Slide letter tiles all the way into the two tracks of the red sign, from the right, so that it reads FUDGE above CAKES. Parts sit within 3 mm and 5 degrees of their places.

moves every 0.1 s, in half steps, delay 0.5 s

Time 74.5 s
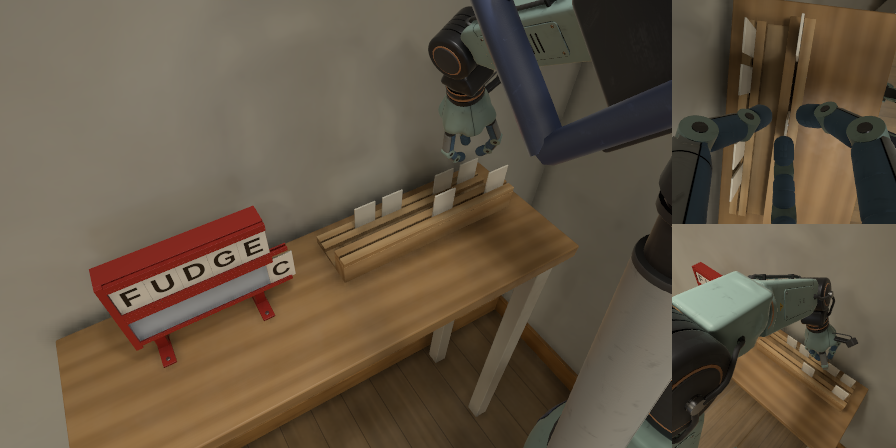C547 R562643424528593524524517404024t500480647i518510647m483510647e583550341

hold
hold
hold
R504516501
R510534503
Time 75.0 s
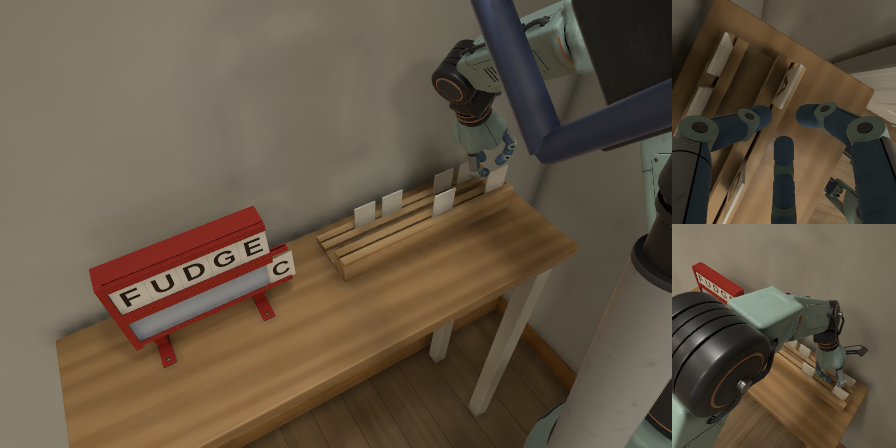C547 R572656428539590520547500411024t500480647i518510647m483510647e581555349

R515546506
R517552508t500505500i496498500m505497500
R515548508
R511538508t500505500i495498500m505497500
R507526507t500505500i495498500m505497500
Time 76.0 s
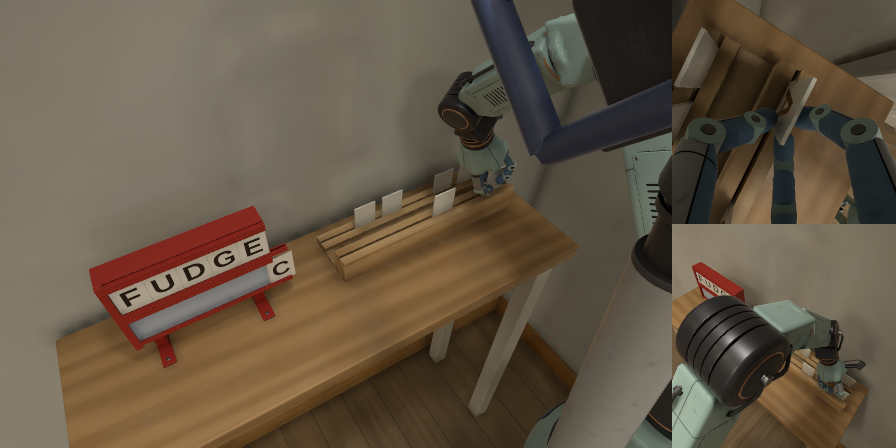C547 R576671431539590520546500411012t500486647i513508647m488506647e579560356

Rt500507497i493495496m509495496
Rt500513494i488492491m516491491
R500498500t500518491i483489486m520488486
R500484500t500516491
R498464500
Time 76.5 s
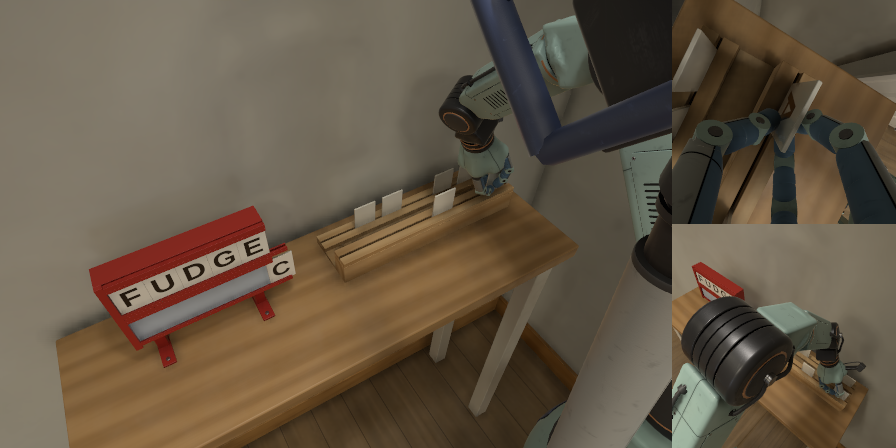C547 R576671431539590520546500411005t500488647i507505647m491506647e579560356

R493436495505508507500
R485416490512520514500
R464416481519534525500
R443432470522546531500
R432452465523554537500
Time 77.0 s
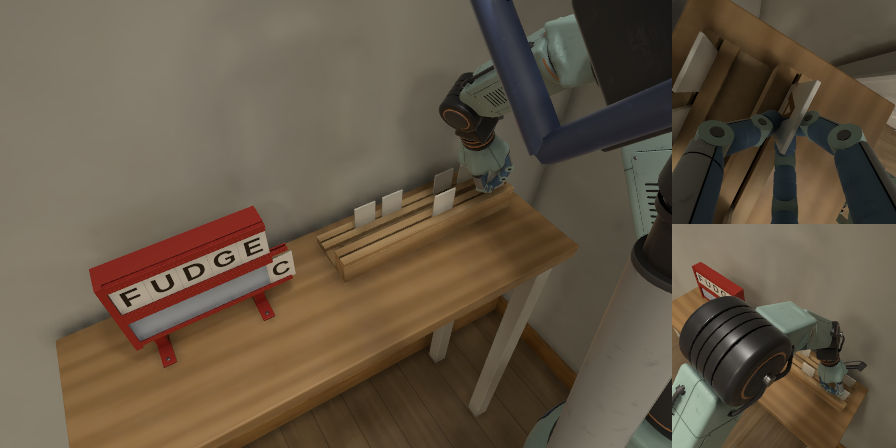C547 R576668431539590521546500411000t500490646i505504646m494504646e580559355

R428470462521558543500
R430484465516560545500
R432492465514562546500
R436498467508562545500
R438502468502562545500
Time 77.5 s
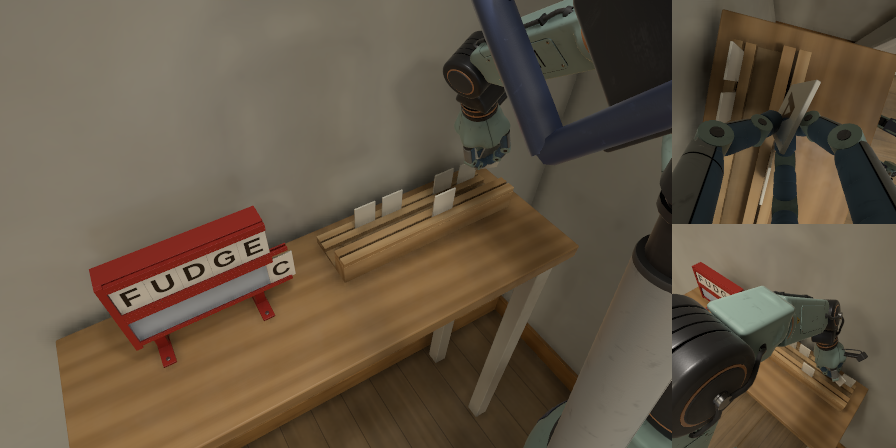C547 R565649425525593526511524404000t500490646i505504646m494504646e584550340

R439504470498564544500
R439506470494566544500
R443508472489566541500
R443510472483564540500
R443512472477564537500
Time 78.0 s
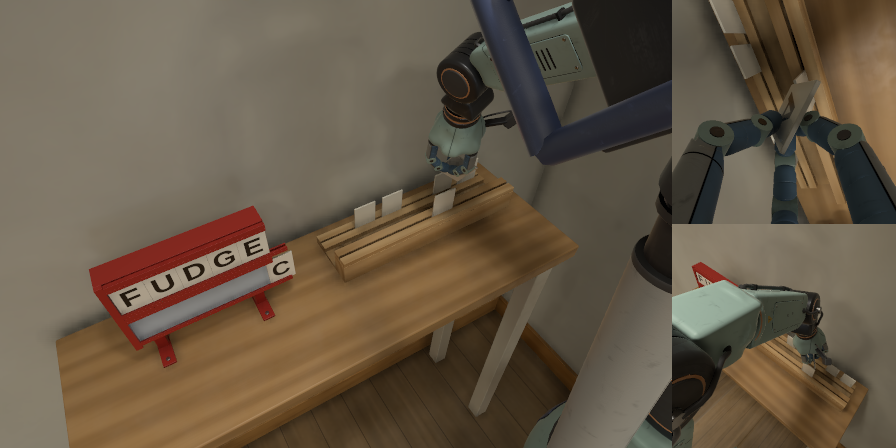C547 R546647416502595530447526419000t500490646i505504646m494504646e587547332

R443514472472564533500
R441514472468564530500
R441516474464564526500
R439518472461564521500
R439520472457560519500
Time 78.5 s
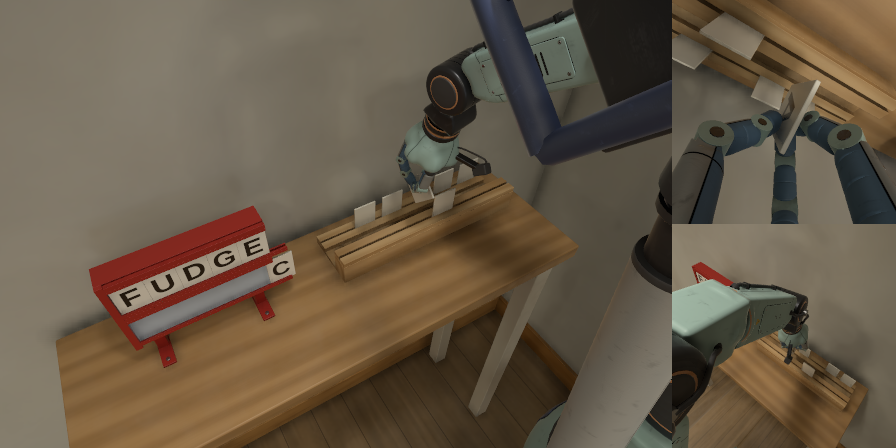C547 R529649408483595524406492466000t500490646i505504646m494504646e585547332

R435522471454560514500
R431524471452560510500
R426530466451558506500
R420536463451558502500
R420540463458550498500
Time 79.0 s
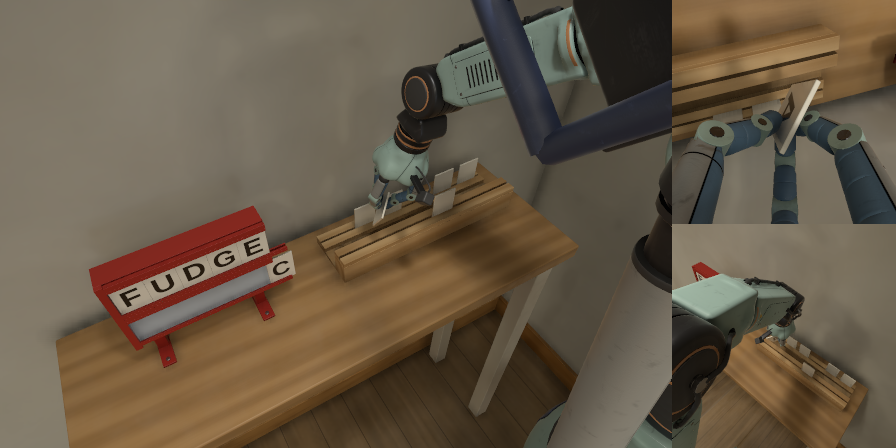C547 R513654400471595506410470531000t500490646i505504646m495504646e579550338

R430540467466536498500
R451534475478522499500
R472524486488512500500
R489512492
hold
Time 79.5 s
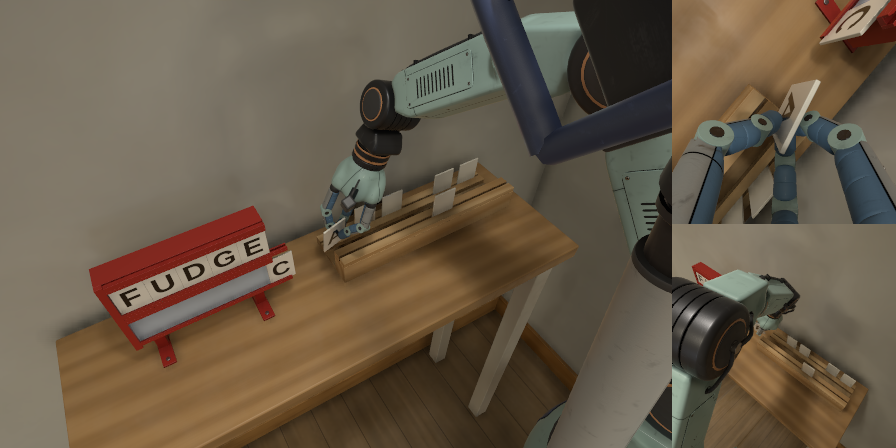C547 R492663390465592483442493581000t500490646i505504646m494504646e566559348

R500500500
hold
R500500500500502500500
R494500497498504498500
R487498492496504497500
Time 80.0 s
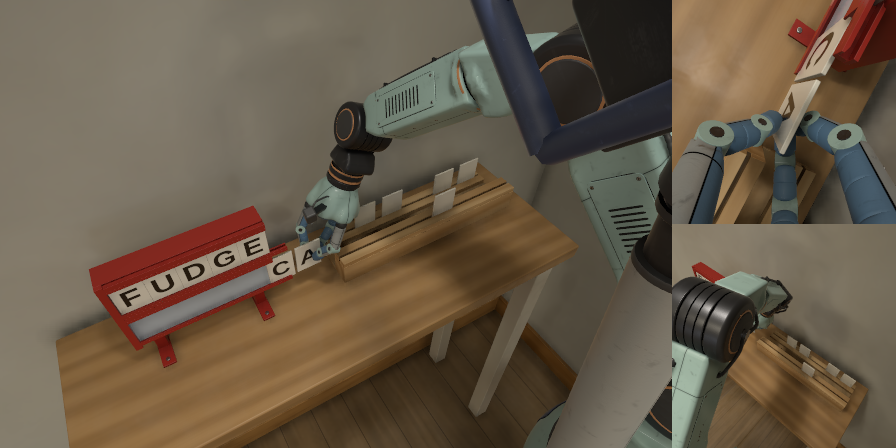C547 R485668386463590477451503587000t500490646i505504646m494504646e561564351

R481500489
R479500489
R477502489500502498500
R474504486
R472504486
R474504486
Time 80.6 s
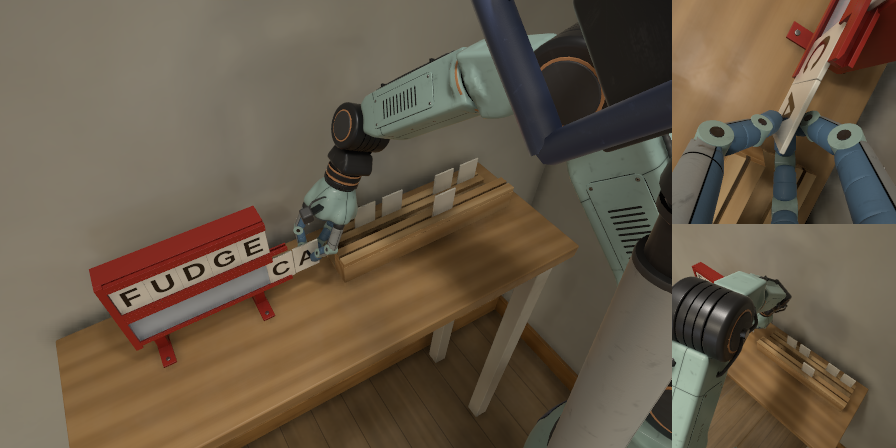C547 R483668385463590476453505588000t500490646i505504646m494504646e559564350

R478502487
R481500489
R487500494
hold
hold
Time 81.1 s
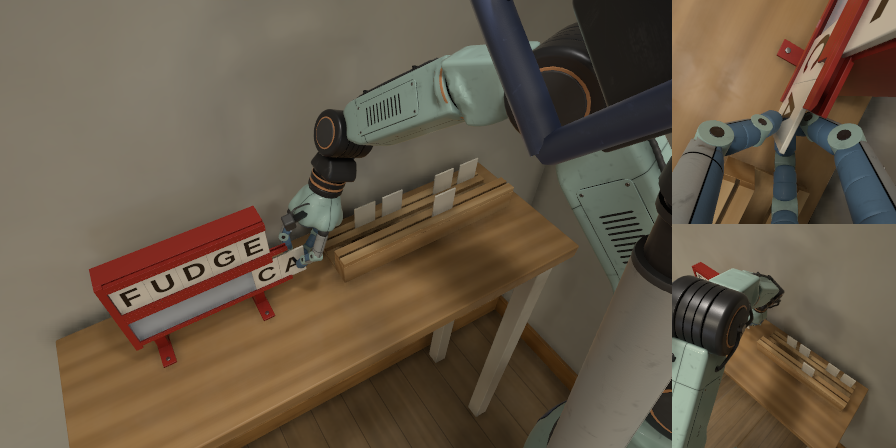C547 R476669382464590477454505589000t500490646i505504646m495504646e555566350

hold
Rt500512493i486491490m514491490
R500500500500500498500t500505498i495497497m506496497
Rt500499500i501500500m499500500
Rt500497500i502501500m497501500
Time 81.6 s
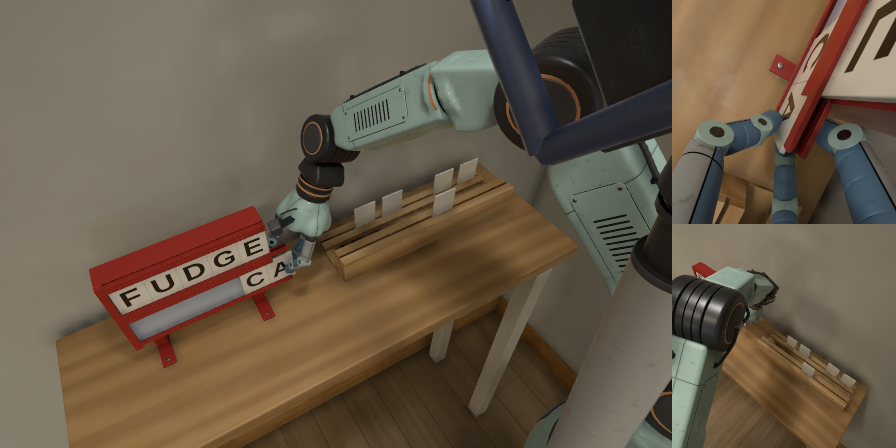C547 R472669380464590477454505589000t500490646i506504646m495504646e554567349

R500500500t500496500i504502500m496502500
Rt500494500i507503500m493503500
R502498502i507503500
R503498504i506503500m494503500
R509498507t500497500i505503501m495502501
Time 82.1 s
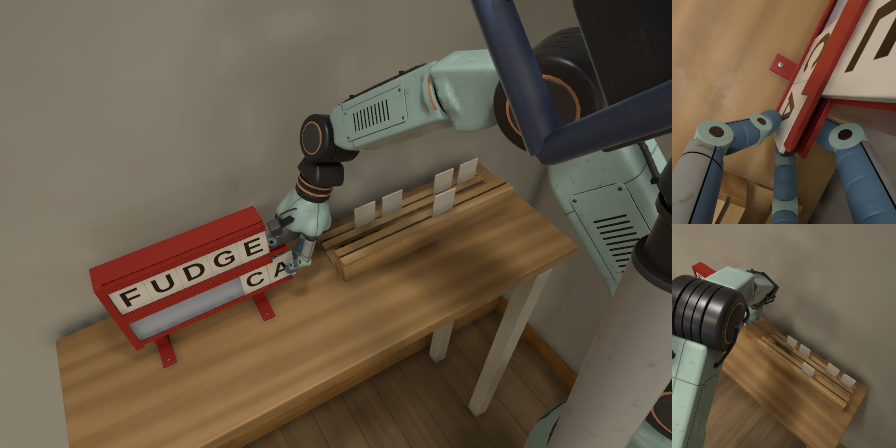C547 R473669380465591477454505589003t500488647i507505647m494505646e554567349

R517500510502498500500
R534498519504496501500i502501500
R551494529508490501500
R571490544522474503500
R584490551536458505500
